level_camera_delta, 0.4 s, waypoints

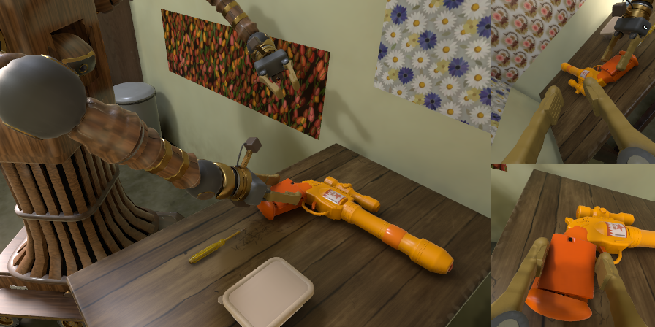R 79 469 600, 76 46 45, 52 -2 -86, 62. L 99 317 816, 29 24 -92, -90 41 -18, 28. Camera 521, 0 55 83, 100 1 0

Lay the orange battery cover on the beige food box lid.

R501481499501500500490 L501500500499499501500
